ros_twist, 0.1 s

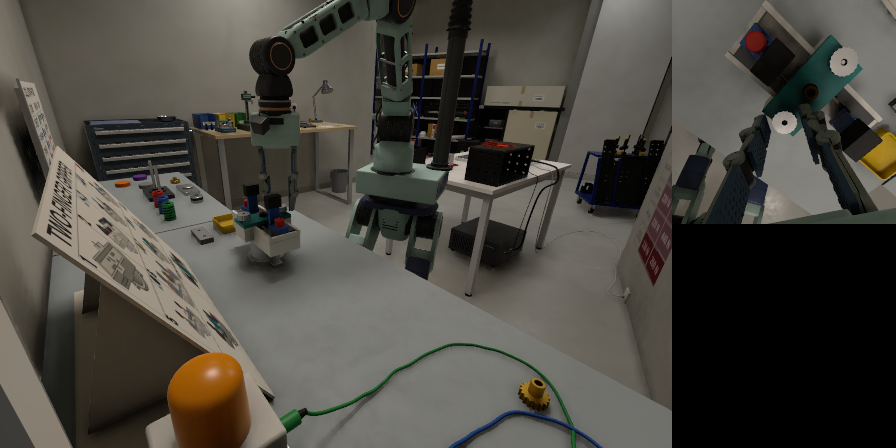R 532 -95 129, 0 0 -100, 54 -84 0, 37. Base. Camera 1062 319 349, -82 -42 -38, -46 89 1

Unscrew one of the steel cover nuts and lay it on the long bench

twist: {linear: {x: 0.000, y: 0.000, z: 0.000}, angular: {x: 0.00, y: 0.00, z: 0.00}}
gripper: {position: 0.037}
cmd_vel: {linear: {x: 0.000, y: 0.000}, angular: {z: 0.00}}
